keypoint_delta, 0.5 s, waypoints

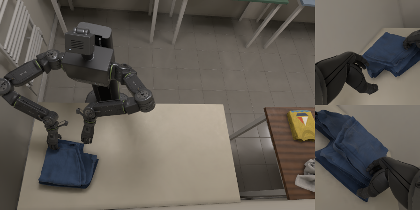R -456 1402 330, 5 100 -1, -6 0 -100, 52, tips 13 7 105, 17 71 105, 3 71 105, -11 72 102, -23 74 91. L -260 1253 340, -6 100 1, 21 1 98, 53, tips 12 -6 104, 18 -72 105, 3 -72 105, -11 -72 102, -23 -74 92. Base. Camera 1445, 11 91 41, 99 -12 0

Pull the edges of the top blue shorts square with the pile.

R502502512499499496500500505t500500500i501500500m501499500r500500500l500500500 L500500500501500504499500496t500500500i500500500m500500500r500500500l500500500 B500500500
